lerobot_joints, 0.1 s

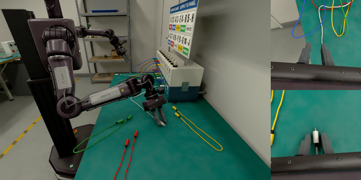R joints -3 34 3 105 4 -93 71, 467 -488 17, 16 -55 -82, -96 -28 0, 24. L joints 88 78 -91 116 -53 -1 89, 519 255 139, 45 -35 -82, -62 -79 0, 23. Torso joints 637. Base. Camera 189 -916 449, 29 84 -46, 94 -34 -2
{"right_j1.pos": -3.4, "right_j2.pos": 33.5, "right_j3.pos": 3.5, "right_j4.pos": 104.5, "right_j5.pos": 3.7, "right_j6.pos": -92.6, "right_j7.pos": 71.2, "right_grip.pos": 22, "left_j1.pos": 87.9, "left_j2.pos": 78.1, "left_j3.pos": -90.6, "left_j4.pos": 115.8, "left_j5.pos": -52.6, "left_j6.pos": -1.2, "left_j7.pos": 88.6, "left_grip.pos": 21, "t1.pos": 636.8, "forward.pos": 0.0, "left.pos": 0.0, "turn_left.pos": 0.0}

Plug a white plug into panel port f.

{"right_j1.pos": -3.4, "right_j2.pos": 33.6, "right_j3.pos": 3.4, "right_j4.pos": 104.5, "right_j5.pos": 3.7, "right_j6.pos": -92.6, "right_j7.pos": 71.2, "right_grip.pos": 0, "left_j1.pos": 87.9, "left_j2.pos": 78.1, "left_j3.pos": -90.6, "left_j4.pos": 115.8, "left_j5.pos": -52.6, "left_j6.pos": -1.2, "left_j7.pos": 88.6, "left_grip.pos": 21, "t1.pos": 636.8, "forward.pos": -0.2, "left.pos": 0.0, "turn_left.pos": 0.0}
